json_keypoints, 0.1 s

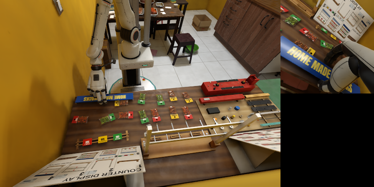R 468 -225 31, 7 -1 -100, 100 -6 7, 71, tips 22 20 177, 34 112 178, 9 113 178, -14 57 94, -30 55 84. Base. Camera 1013 -53 743, -60 9 -79, 14 99 1
{"arm": {"points": [459.2, -223.4, 150.9, 422.3, -222.3, 28.1, 512.8, -227.5, 34.4], "thumb": [21.6, 20.3, 176.6], "index": [33.7, 112.1, 178.0], "middle": [9.2, 112.9, 177.7], "ring": [-14.0, 57.1, 93.9], "little": [-30.2, 55.2, 84.4]}, "base": [0.0, 0.0, 0.000]}

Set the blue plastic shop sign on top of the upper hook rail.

{"arm": {"points": [458.5, -224.3, 144.7, 422.2, -223.4, 21.8, 512.3, -228.6, 28.4], "index": [34.2, 112.0, 177.9], "middle": [9.2, 113.1, 177.7], "ring": [-14.1, 57.3, 94.0], "little": [-29.8, 55.1, 84.4]}}
